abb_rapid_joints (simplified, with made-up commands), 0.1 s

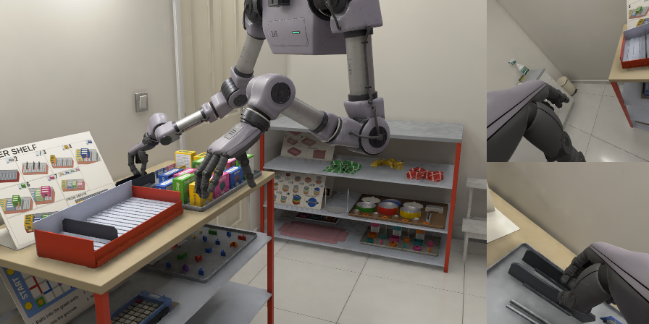R joints -2 34 62 4 -37 55, 390 -634 76, 0 -1 -100, 65 -76 1, 13, tips 15 33 124, 22 61 125, 5 61 125, -11 40 66, -27 38 60. L joints -13 3 133 2 -82 2, 380 279 268, 0 0 -100, -100 0 0, 96, tips 15 12 123, 26 -105 124, 5 -106 125, -16 -106 122, -40 -102 103. Torso joints 737. Base. Camera 726 1148 558, -39 -89 -25, -91 41 -1
T_ROB_R: MoveAbsJ [-2.4,33.6,62.3,4.1,-37.5,55.2], v10, fine, tool0;
T_ROB_R: g_MoveTo 12.9;
T_ROB_R: Set_thumb [15.0,33.2,124.5];
T_ROB_R: Set_index [21.7,61.1,125.4];
T_ROB_R: Set_middle [5.0,61.1,125.0];
T_ROB_R: Set_ring [-11.3,40.1,66.4];
T_ROB_R: Set_little [-27.0,37.6,59.5];
T_ROB_L: MoveAbsJ [-13.5,3.3,132.7,2.1,-82.1,2.3], v10, fine, tool0;
T_ROB_L: g_MoveTo 96.0;
T_ROB_L: Set_thumb [15.0,12.0,123.1];
T_ROB_L: Set_index [25.9,-105.4,124.4];
T_ROB_L: Set_middle [5.0,-106.2,125.3];
T_ROB_L: Set_ring [-16.1,-106.3,121.7];
T_ROB_L: Set_little [-39.7,-102.0,103.2];
Set_torso [736.8];
Set_base [0.0,0.0,0.0];

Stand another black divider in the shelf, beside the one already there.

T_ROB_R: MoveAbsJ [-0.1,31.5,56.5,1.2,-33.5,55.3], v300, fine, tool0;
T_ROB_R: g_MoveTo 11.0;
T_ROB_R: Set_thumb [15.0,35.2,124.5];
T_ROB_R: Set_index [21.7,59.1,125.4];
T_ROB_R: Set_middle [5.0,60.1,125.0];
T_ROB_R: Set_ring [-11.3,40.1,66.6];
T_ROB_R: Set_little [-27.1,36.9,59.6];
Set_base [0.1,0.2,0.0];
